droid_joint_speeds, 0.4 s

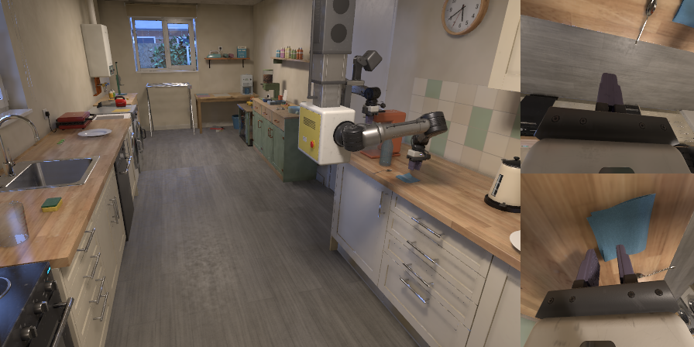R joints 102 16 -123 85 -70 65 -30, 553 -71 70, -8 -2 -100, -100 0 8, 30. L joints 130 46 -111 125 -63 83 -108, 389 184 291, 0 0 -100, 0 -100 0, 0. Torso joints 534. Base. Camera -781 -1555 723, 25 90 -36, 96 -27 0

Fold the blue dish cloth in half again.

[0.03, 0.03, -0.01, 0.10, -0.09, -0.09, 0.09, 0.68, 0.00, 0.00, 0.00, 0.00, 0.00, 0.00, 0.00, 1.00, 0.000, 0.000, 0.000, 0.000]
